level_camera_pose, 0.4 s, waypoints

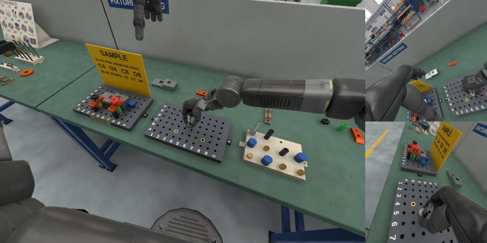R 22 456 367, -18 97 -17, -67 0 74, 11, tips 15 28 124, 15 62 126, 7 45 63, -10 43 56, -22 41 51. L -75 115 378, 0 100 0, -20 0 -98, 96, tips 15 12 123, 21 -106 124, 4 -106 125, -13 -107 122, -28 -104 102. Base. Head 12 50. Camera 544, 0 77 63, 100 0 0
R506614342482597483433500574011t500500500i500500500m500500500r500500500l500500500 L481529344500600500480500402096t500500500i500500500m500500500r500500500l500500500 B500500500 E500500

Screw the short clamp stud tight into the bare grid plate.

R492622344484597482426500567000t503523493i504479491l501499500 E499500
